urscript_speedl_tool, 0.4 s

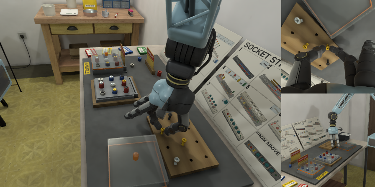R 103 420 374, -4 100 3, -87 -5 50, 9, tips 0 -19 175, 30 114 166, 0 13 177, -30 119 162. Camera 483, 5 61 79, 100 -7 0

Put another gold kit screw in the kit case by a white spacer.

speedl(in_tool([-0.004, 0.018, -0.075, 0.00, 0.00, 0.00]), a=5)
rq_move(255)
set_thumb([0.000, 0.000, 0.000])
set_index([0.000, -0.027, 0.016])
set_middle([0.000, 0.000, 0.000])
set_ring([0.000, -0.022, 0.015])
